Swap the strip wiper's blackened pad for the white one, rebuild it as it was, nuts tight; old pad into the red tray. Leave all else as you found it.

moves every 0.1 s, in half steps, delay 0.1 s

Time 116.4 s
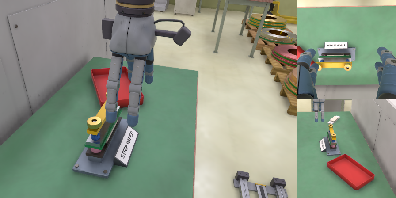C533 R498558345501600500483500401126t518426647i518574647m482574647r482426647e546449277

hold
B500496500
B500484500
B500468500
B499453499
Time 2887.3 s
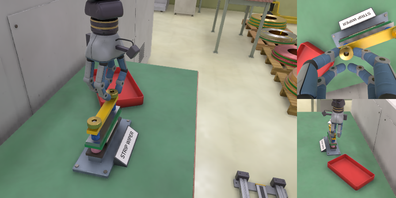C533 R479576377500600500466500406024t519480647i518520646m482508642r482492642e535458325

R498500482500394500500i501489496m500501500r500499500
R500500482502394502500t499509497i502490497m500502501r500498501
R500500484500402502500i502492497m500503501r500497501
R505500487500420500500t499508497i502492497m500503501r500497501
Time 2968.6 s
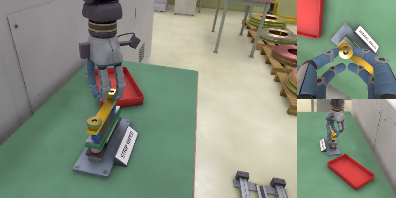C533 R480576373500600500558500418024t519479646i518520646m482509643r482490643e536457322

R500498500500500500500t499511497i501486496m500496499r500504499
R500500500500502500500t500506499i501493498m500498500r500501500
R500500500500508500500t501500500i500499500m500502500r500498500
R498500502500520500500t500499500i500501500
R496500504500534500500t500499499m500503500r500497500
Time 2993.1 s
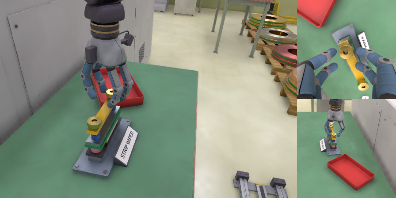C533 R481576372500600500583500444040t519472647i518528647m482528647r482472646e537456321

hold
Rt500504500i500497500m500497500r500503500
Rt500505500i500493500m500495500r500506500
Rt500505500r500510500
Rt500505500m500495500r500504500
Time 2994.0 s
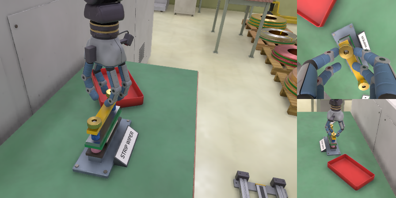C533 R481576372500600500583500445027t519478647i518521647m482519646r482482646e537456321

Rt500513495i500483493m500487494r500515494
Ri500484494m500489496r500511496
R500500500500494500500t500513496i500483495m500493498r500508498
R502500500500486500500r500503499
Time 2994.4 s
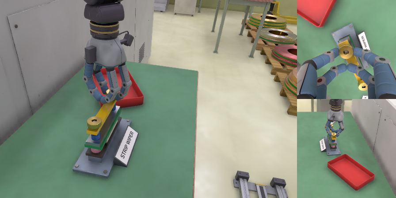C533 R481577372500600500584500446024t519480646i518520646m482508642r482494642e537456322

R504500500500470500500i500483494
R508500497500450500500
R512500497502426500500t499510497i500485495m500499500r500501500
R516498498502402500500t499509497i500486495m500501500r500499500
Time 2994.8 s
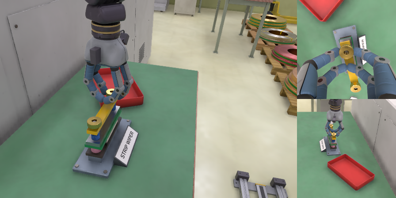C533 R482576372500600500595500469024t520480646i518520646m482507642r482494642e537456321

R516498500500388500500t499508497i500487496m500502501r500498501
R517500504500382500500t499508497i500488496m500503501r500497501
R517500506500382502500t499506498i500491497m500504502r500496502
R515500510502380502500t499507498i500488496m500502501r500498501
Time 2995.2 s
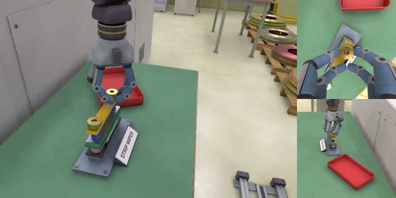C533 R486576372500600500585500553025t519480646i518521647m482510643r482491643e539455321

R512500513502380500500
R508500515502380500500i500489497m500501500
R504500518500382500500m500500499
R502500518500382500500t500505498i500491497m500502500r500498500
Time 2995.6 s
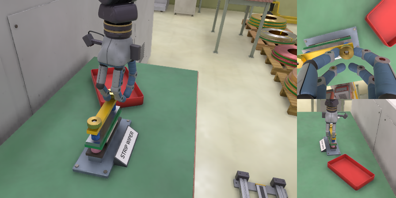C533 R488576375500600500519500598025t519480647i518521647m482512644r482490643e540455322

R498500518500380500500i500489496r500499500
R498498516502380500500t500506498m500500501
R492500515502382500500t500505499i500491497m500502501r500498501
R489500513502382500500t499507498i500490497m500499500r500501500
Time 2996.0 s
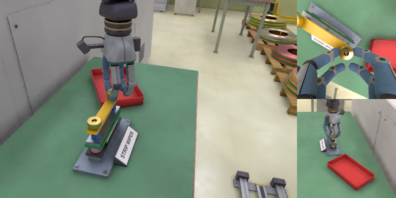C533 R487576378500600500440500580025t519480647i518520646m482513644r482489644e539456324

R487500512500380500500t499506498i500491497m500501500r500499500
R485500506500380500500
R483500506500382500500t499507498i500490497m500499500r500501500
R482500500502382500500t500505499i500492498m500501501r500499501
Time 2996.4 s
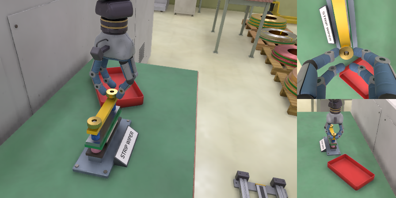C533 R484576380500600500402500521025t519480647i518521646m482513644r482489644e538457325

R482498500502380502500t500506498i500490497m500499500r500501500
R483500494500380502500t500508497i500489497m500498499r500502499
R485500490500382500500t499506498i500493498m500501500r500499500
R484500488502382500500i500492498m500501500r500499500
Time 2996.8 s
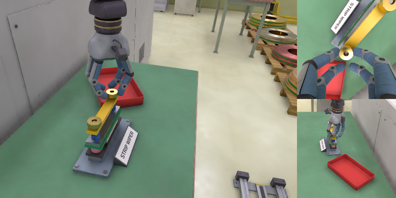C533 R480576379500600500425500434025t519479647i518520646m482512644r482490644e536458326

R488500485502382500500i500494498m500502501r500497501
R492498485500382502500i500492498r500500501
R496500482500382502500t500509497i500491497m500498499r500502499
R502500482502380500500t500507498i500493498m500500499r500501500
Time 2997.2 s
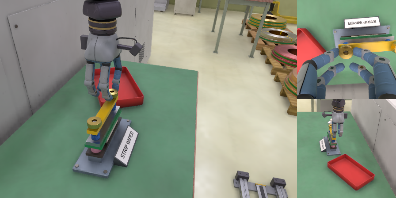C533 R479576376500600500498500400025t519479647i518520646m482514645r482488644e535458324

R502500484502392500500t500508497i500491497m500498499r500501499
R505500487500416500500t500506499i500493498m500501501r500499501
R503500492500446500500t499507498i500491497
R501500494500474500500t499506498i500492497
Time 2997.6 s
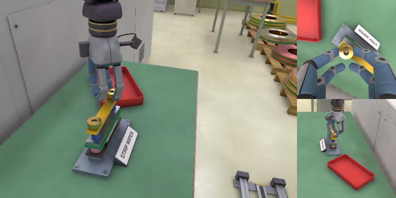C533 R480576373500600500555500417025t519479647i518520646m482513645r482488644e536457322

R500500498i500493498r500499500
hold
Rt500508498i500492498m500499499r500501499
R500498500500504500500t500504499i500496499r500501500
R500500500500508500500t500499500i500499500m500501500r500500501
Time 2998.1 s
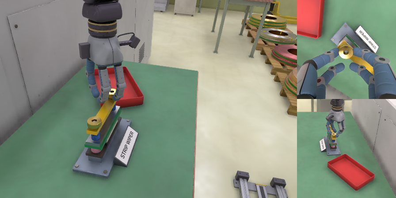C533 R480576373500600500557500418025t519479647i518520646m482513644r482488644e536457322

R498500502500520500500i500501500r500499501
R496500504500534500500t500499500m500502501r500498500
R497500508500558500500i500501500m500502501
R497500512498584500500t500499500i500501500m500502501r500498500
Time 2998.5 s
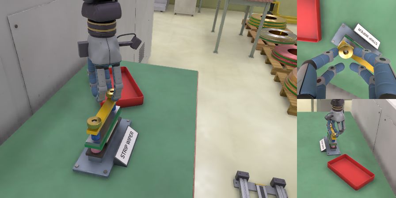C533 R479576374500600500536500407029t519477647i518522647m482515645r482487645e536457323

R498500516498604500500t500495499i500505499m500506500r500494500
R500500518500610500500t500492499i500507500m500511501r500488501
R504500518500612500500t500495500i500506500m500511501r500488502
R508500515498612500500t500499500r500490501
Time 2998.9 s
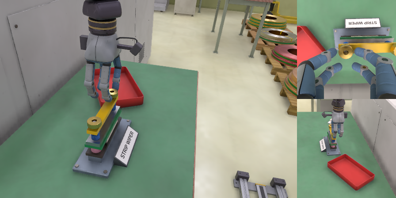C533 R479576377500600500463500407041t519470646i518527646m482523646r482478646e535458324

R512500513498612500500r500495501
R513500511498610498500m500502500r500497500
R513500509500610498500
R515502506500610500500
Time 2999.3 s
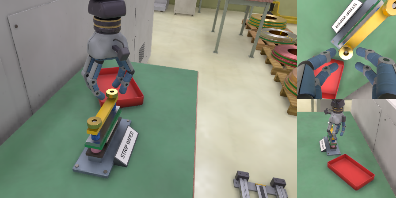C533 R481576380500600500413500451040t519471647i518528646m482527646r482473646e536458326

R516500502500612500500
R518500500498612500500
R516500498498612500500
R515500494500610500500
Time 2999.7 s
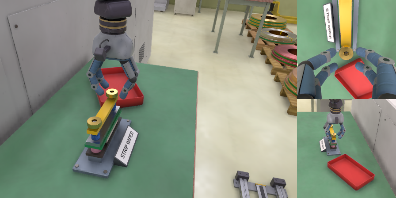C533 R485576380500600500407500536040t519472647i518528646m482528646r482472646e538457325

R513500490500610500500
R511500487500610500500
R508500485498612500500
R506500483498612500500
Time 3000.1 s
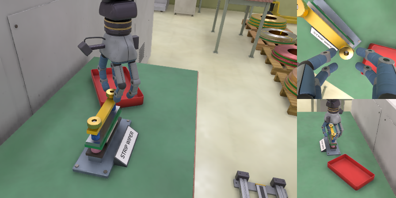C533 R487576377500600500459500591040t519472647i518528646m482528646r482472646e540456324

R505500487498588500500
R501500494500546500500
hold
R500500500
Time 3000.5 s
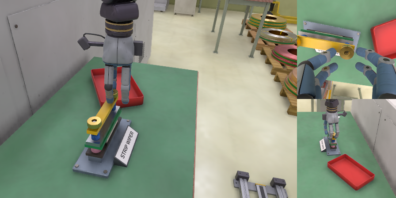C533 R488576376500600500498500600040t519472647i518528646m482528646r482472646e540455323

hold
Rt500503500i500497500m500497500r500503500
Rt500507500i500493500m500494500r500506500
Rt500510500i500490500r500509500
Rt500505500i500495500r500504500
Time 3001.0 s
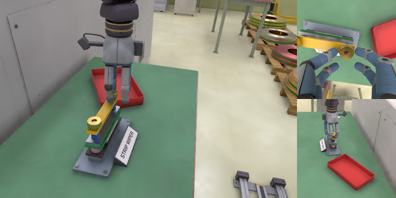C533 R488576376500600500497500600032t519476647i518524646m482524646r482475646e540455323

Rt500504500i500499500m500496500r500504500
Rt500501499i500499499m500499500r500500501
Rt500505499i500492498m500495499r500506499
Rt500509497i500485495m500489496r500512496
Rt500512496i500481494m500485495r500516494
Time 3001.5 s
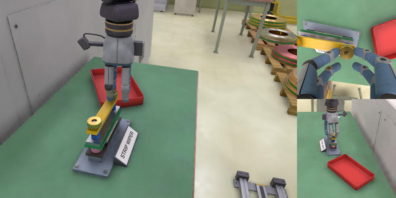C533 R488576376500600500497500600026t519480647i518522646m482520646r482480647e540455323

Rr500512495
R500500500500496500500t500513496i500482494
R500500502500486500500r500502499
R498500504500468500500t500511496i500484495m500499500r500500501
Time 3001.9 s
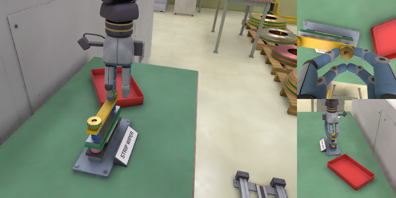C533 R488576376500600500495500600024t519481646i518521646m482507642r482494641e540455323

R499500508500450500500t500509497i500486496m500502501r500498501
R497500510500428500500t499508498i500488497m500504502r500496502
R493500513500406500500t499506498i500490497m500505502r500495502
R491500513502390500500i500491498m500506502r500494502
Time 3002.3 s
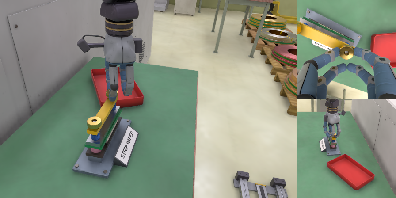C533 R487576377499600500457500590024t519481647i518521647m482510643r482491643e539456324

R489500513502384500500t499504499i500493499m500506502r500495502
R485500510502384500500i500494498r500495501
R483500508502386500500i500493498r500498501
R482500504502386500500t499505498
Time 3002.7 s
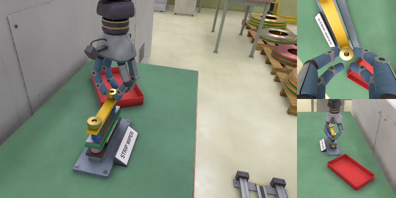C533 R485576380500600500405500532025t519480647i518521647m482516645r482485645e538457325

R482500500500386500500t499506498
R484500498500386500500t499507498i500493498m500499500r500502500
R483500494500386500500t500509497i500491497m500496499r500504499
R485500490502386502500i500490497m500495498r500504498
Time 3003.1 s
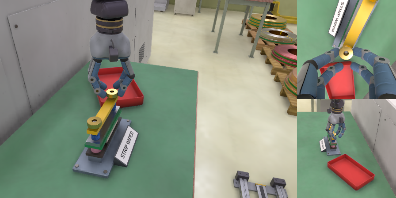C533 R482576379500600500411500455025t519480647i518520647m482516645r482486645e536458326

R485500490502386502500m500497499r500502499
R490498485502384500500t499507498i501492498m500501500r500499500
R490500485500384500500i501493498
R496500482500386500500t499506498i501495498m500504501r500497501
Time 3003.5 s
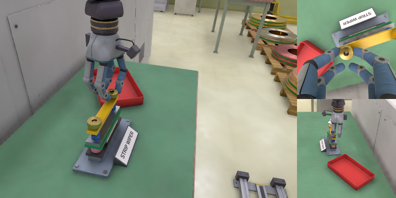C533 R479576377500600501470501404025t519480647i518520647m482513644r482488644e535458324

R500500482500386502500i501495498r500497501
R502500482500396502500i501493498m500501500r500499500
R504500485500418500500t500509497i501490497m500497499r500503499
R503500492502446500500t499512496i501487496m500493498r500506498
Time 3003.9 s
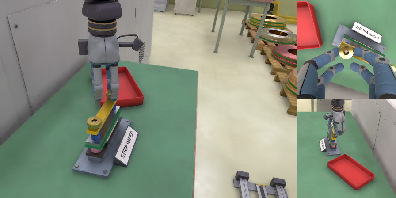C533 R479576374500600500543500410026t519479647i518521647m482516645r482486645e536457323

R504500496500474500500t500513495i501485495m500492497r500508497
R502500498500492500500t499512496i501486496m500495498r500505498
Rt499510497i501489497m500499500r500501500
Rt499509497i501491497m500504501r500496501
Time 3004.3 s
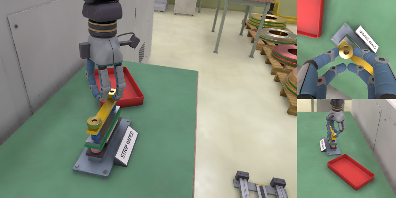C533 R480576373500600500558500419024t519480647i518520647m482508642r482493642e536457322

R500500500500504500500t500505499i500496499m500502501r500498501
R500500502500510500500t500501500i500499500m500499500r500501500
R498500502500522500500t500500499i500501500m500498499r500502499
R496500504500536500500t500500499m500499499r500501499
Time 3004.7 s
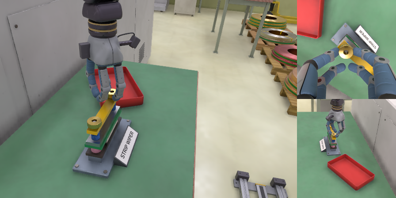C533 R480576373500600500555500416026t519479648i518521647m482510643r482491643e536457322

R497500508500560500500t500500499i500501500m500501500r500499500
R498500514498588500500t500499500i500501500m500502500r500498500
R500500516498608500500t500496500i500505500m500506501r500494501
R500500518498614500500t500492500i500508500m500514503r500485503
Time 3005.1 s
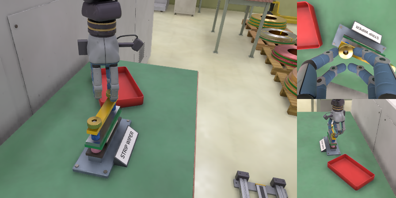C533 R479576375500600500509500400029t519477647i518522647m482510643r482491643e535458324

R504500518500616500500t500494499i500506499m500515503r500484503
R508500515500616498500t500498500m500512503r500487503
R512500513498616498500m500507502r500492502
R514500513498616500500m500504501r500496501
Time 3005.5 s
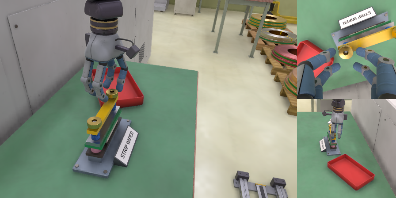C533 R480576379500600500434500424041t519471647i518528646m482525646r482475646e536458325

R515500510500616500500
R517500504500616500500
R518502500500616500500r500499500
R518500498498616500500
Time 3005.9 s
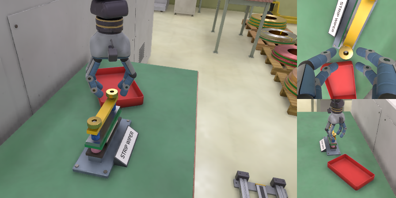C533 R483576380500600500400500496041t519472647i518528646m482528647r482473647e537458325

R516500496498616500500
R515500492498616500500
R513500488500616500500
R511500487500616500500
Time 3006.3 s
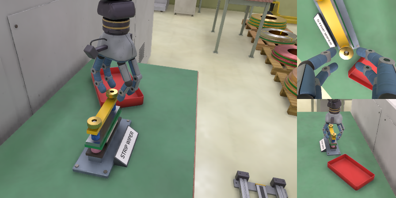C533 R486576379500600500428500570041t519472647i518528646m482528647r482472647e539456324

R508500483498616498500
R504500481498616498500
R500500482500616500500
R496500482500616500500
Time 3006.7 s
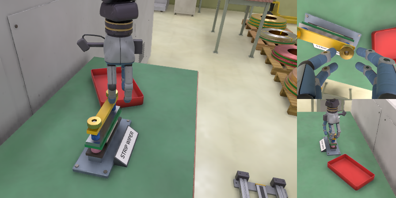C533 R488576376500600500501500600041t519472647i518528646m482528647r482472647e540455322

R494500485498616500500
R490500485498616500500
R488500487500616500500
R485500490500616500500
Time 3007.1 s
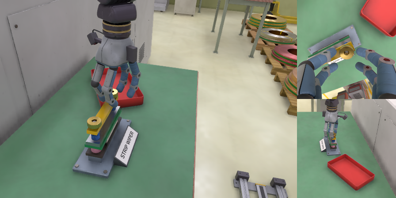C533 R486576372500600500574500568041t519472647i518528646m482528647r482472647e540455321

R483502494498616500500
R482502498498616500500
R482500500498616500500
R484498504500616500500
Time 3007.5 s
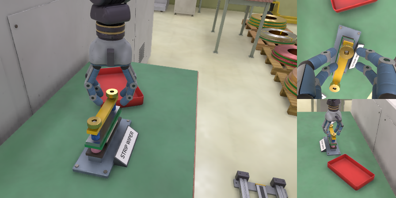C533 R483576371500600500600500493041t519472647i518528646m482528647r482472647e538455321

R488500503500592498500
R492500503500548498500
hold
R500500500
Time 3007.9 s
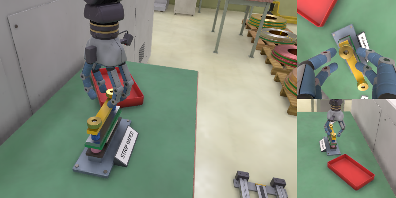C533 R481576372500600500583500445041t519472647i518528646m482528647r482472647e537456321

hold
Rt500505500i500498501m500496500r500504500
Rt500506500i500494501m500495500r500505500
Rt500506499i500491500m500495500r500505500
Rt500506500i500495500m500495500r500505500
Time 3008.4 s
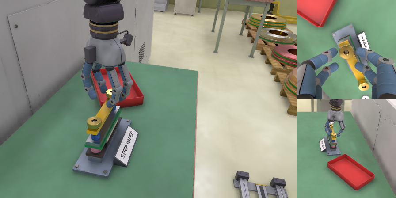C533 R481576372500600500583500445033t519476647i518526647m482524647r482475647e537456321

Ri500494500m500495500r500505500
Rt500501500i500499500m500498500r500502500
Rt500504498i500492498m500494498r500505498
Rt500509496i500486495m500489496r500511496
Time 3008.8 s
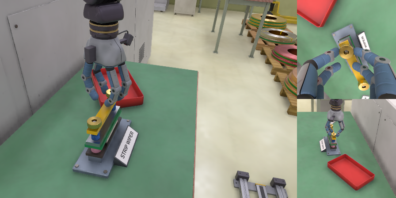C533 R481576372500600500583500445027t519479647i518522647m482520647r482480647e537456321

Rt500512495i500482493m500485494r500515494
Rm500489496r500511496
R502500500500496502500t500513496i500482494m500493498r500508498
R502500500500486502500r500503499
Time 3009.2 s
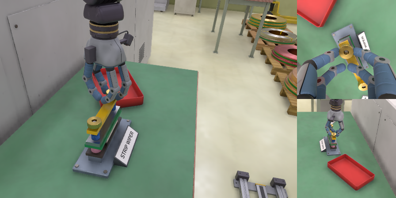C533 R481576372500600500584500445024t519480646i518520646m482507642r482493641e537456321

R504500498500470500500
R508500497500450500500
R512500497500426500500t499510497i500485495m500500499r500500501
R516500498500402500500t499509497i500487496m500502501r500498501
